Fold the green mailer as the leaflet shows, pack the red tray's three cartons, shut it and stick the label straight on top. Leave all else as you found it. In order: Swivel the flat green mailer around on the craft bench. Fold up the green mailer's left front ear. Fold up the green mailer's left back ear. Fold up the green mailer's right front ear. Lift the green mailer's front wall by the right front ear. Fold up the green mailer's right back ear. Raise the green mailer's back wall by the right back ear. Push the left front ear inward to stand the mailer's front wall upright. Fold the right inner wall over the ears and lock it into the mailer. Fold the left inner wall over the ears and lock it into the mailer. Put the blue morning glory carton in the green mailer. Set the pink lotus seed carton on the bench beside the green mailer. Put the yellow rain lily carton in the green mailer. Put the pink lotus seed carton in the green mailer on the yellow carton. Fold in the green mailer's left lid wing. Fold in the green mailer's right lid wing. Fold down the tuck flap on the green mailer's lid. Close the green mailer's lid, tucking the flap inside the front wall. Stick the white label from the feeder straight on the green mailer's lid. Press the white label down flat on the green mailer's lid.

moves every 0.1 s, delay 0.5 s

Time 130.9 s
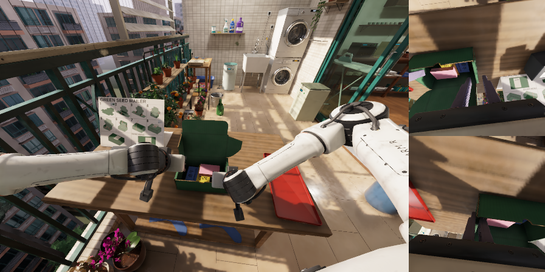C538 R524628342505576564400500508009e586545318 L472612343505577563400501508034e401542272 E482538

L499501500
R500501500500500499521 L500500500500500500476
hold
hold
R501501500500500500500
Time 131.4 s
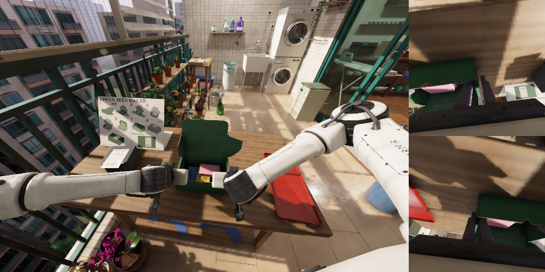C538 R524628341505576564400500508009e587545318 L472628345505577564400500508024e404553272 E482538

hold
hold
R499499499 L499501500
R500482496 L500505500
R501460493499500500491 L500510500
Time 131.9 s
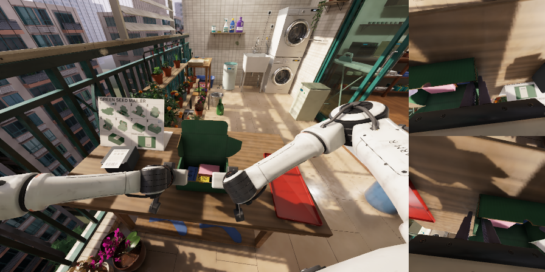C538 R524628341505577564400500508030e586545318 L472628345505577564400500508009e404553272 E482538

R511457501493500500500 L500512500
R523467514486500500481
R530477524482500501500
R531483527480500501477
R531485528480501501500
R531486527481500501500
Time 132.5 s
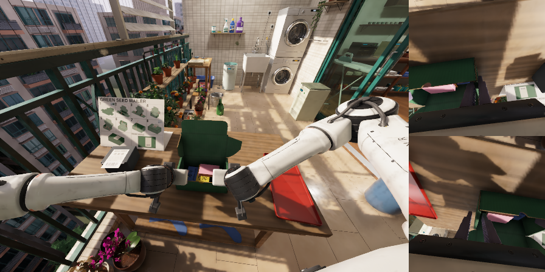C538 R524620340505577564400500508030e588541317 L472628346505577564400500508009e404553273 E482538

R521490519487500501500e505494495
hold
hold
hold
hold
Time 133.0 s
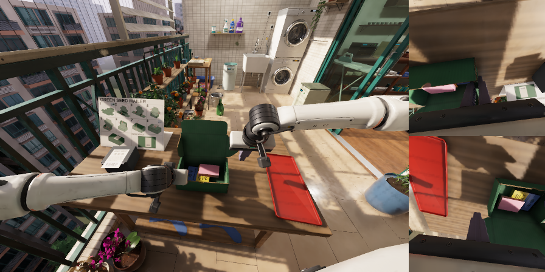C538 R539606351504593537400501508000e608532305 L472628346505577564400500508009e404553273 E482538

hold
R500502502
hold
R500502502
hold
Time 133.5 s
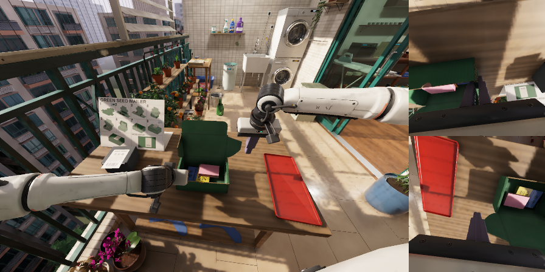C538 R545604355503597526400501508000e609531304 L472628346505577564400500508009e404553273 E482538

hold
R501501518500500501500 L498515498
R498501534500500502500 L498516497
R486502535500499508500 L498517497
R475501523501499514500
R482500499501500513500
R492501477501500508500
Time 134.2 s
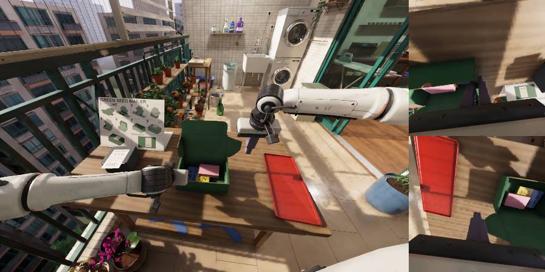C538 R545604356503596526400501508000e609531304 L472628346505577564400500508009e404553273 E482538

R493504468
R487506469501500501500
R474509474502501500500e493498506
R465510481504501500500e481495515
R461509492505501499500
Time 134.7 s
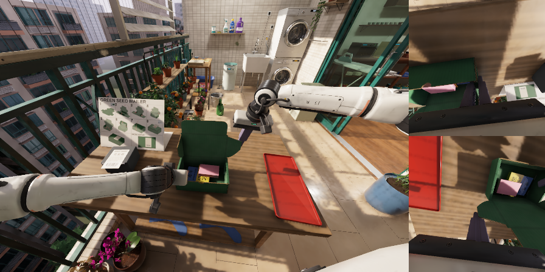C538 R538604366488596526401486508000e607533306 L472628346505576564400500508009e404553273 E482538

R464507502504501499500
R469504512502500500500
R472502520
R480501524
R488501524
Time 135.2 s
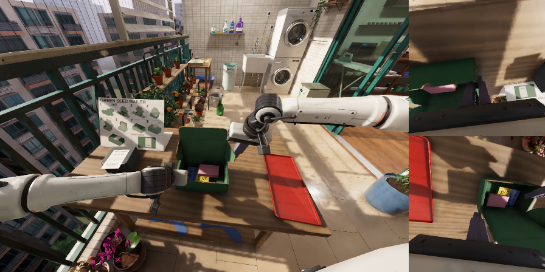C538 R529607351486594531402482508000e608533305 L472629346505576565400500508009e403554273 E482538

R494501516
R499501504501500500500
R507501486502500498500
R517501471504501496500
R530501467506501493500e521495488
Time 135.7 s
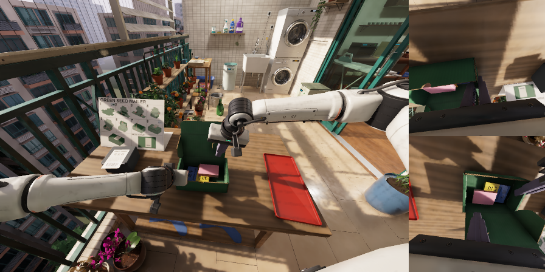C538 R514608357487593535402483508000e594532314 L472628346505576565400500507009e404554273 E482538

R536497470506501491500e521493487
R522483476501500492500e506488493
R502468482494500493500e491480501
R488460493492500494500e481476506
R482459504493500496500e477478507
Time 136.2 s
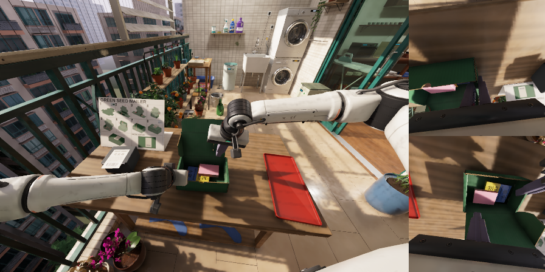C538 R516608354490592538401486508000e595532313 L472628346504576565400500507009e404554273 E482538

R480460512494500499500e476481506
R479461516494500500500e477482505
R478462519495500500500e475483505
R478465521496500500500e473485505
R479472528496500500500e471490506
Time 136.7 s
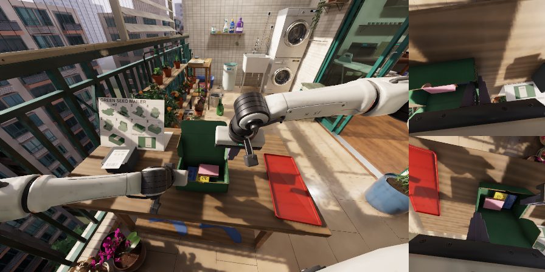C538 R523596342501592538400498508000e597524311 L472629346505576565400500507009e404554273 E482538

R480479535497500501500e470493506
R484490536
R489498533
R495502522
hold
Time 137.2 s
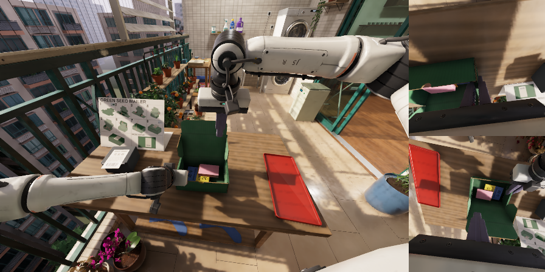C538 R512574350503596528400500508000e583515314 L472628346505576565400500507009e404554273 E482538

hold
hold
R499509503 L498518496
R499516503 L498519496
R499516495
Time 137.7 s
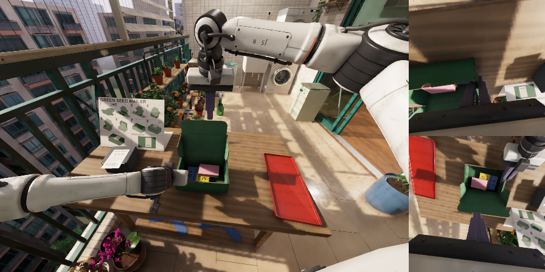C538 R505568365502597525400500508000e571514317 L472628346505576565400500508009e404554273 E482538

R498510485 L498520496
R497514475
R497519471498499499500
R497527471
R498535475
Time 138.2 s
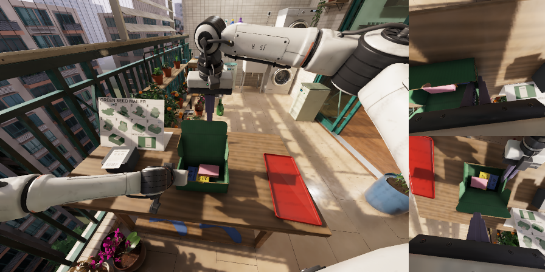C538 R505572366502597526400500508000e571515317 L472628346505576565400500508009e403554273 E482538

R498542483
R499540492500500500500
R499538501504500500500
R500535510507500499500e499509503
R501529520505500499500
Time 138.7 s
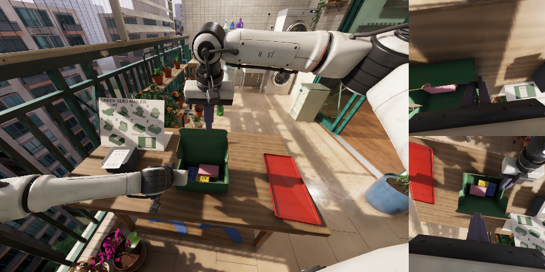C538 R503575353502596528400500507000e575515317 L472629347505576565400500508009e403554273 E482538

R502522527502500500500
R502515530
R502509525
R499500499
R498492472 L498519496498500500525
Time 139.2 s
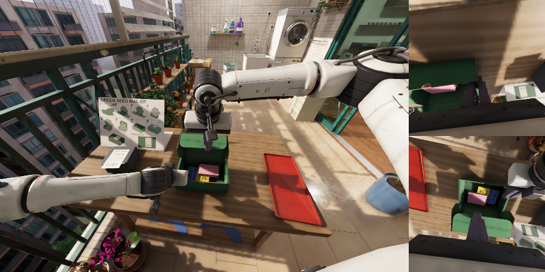C538 R503594349502595532400500507000e576521319 L472628346505576565400500508009e403554273 E482538

R501479464 L498515496
R506470469 L498511496
R507469478502500506500 L498510496
R506472485504501512500
R505474491505501514500e536495485
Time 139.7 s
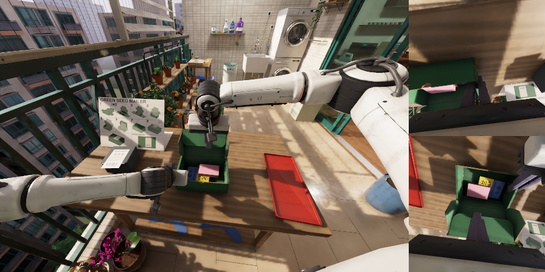C538 R504599358502594534400500507000e575525319 L472628346505576565400500508009e403554273 E482538

R504477498505501514500 L501498499
R502485511505501513500 L499486494
R502491523506501512500 L500472489500500500495
R501496529506501510500 L502462486499500499500
R500500532505502509500 L506459485498500497485
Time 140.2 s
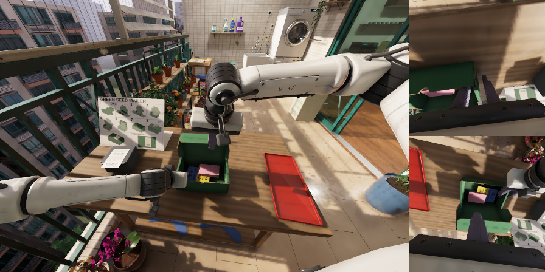C538 R507585343494592538401491507000e586519314 L471630344505577564400500507034e403554272 E482538

R499504532504502507500 L517466479494501491500
R497507531504501506500 L528475473490502484490
R494510529 L534482470487502481500
R493513527501500502500 L534485470487502481493
R492514523501500501500 L531487473489503483500
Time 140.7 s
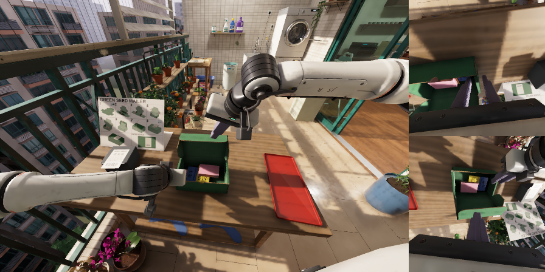C538 R508577350474584547406467507000e600523308 L472620340505577564400501508034e400548271 E482538

R493513517e490501506 L525489478491502486500e496502495
R496507509 L515494487494501491500e498500498
hold
R500501500
hold
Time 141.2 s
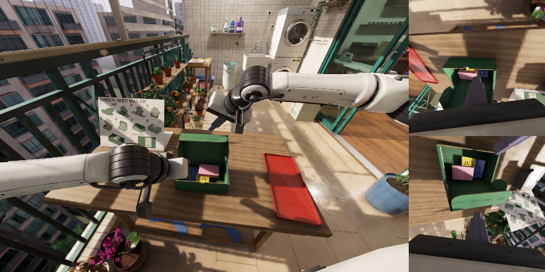C538 R506582367467579552409458506000e600528310 L486606326529582549405529508000e396544268 E482538

hold
hold
R500499499
hold
R500499499
